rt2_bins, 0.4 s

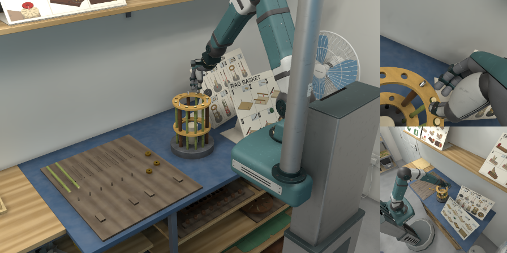R 612 -92 1105, 3 12 -99, 93 -36 -1, 20, tips 15 30 124, 24 65 125, 6 65 125. Base. Camera -541 906 1764, 67 -56 -48, -65 -76 -2

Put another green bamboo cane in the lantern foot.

0 128 128 149 128 128 128 201 128 128 128 128 128 128 128 128 128 128 128 128
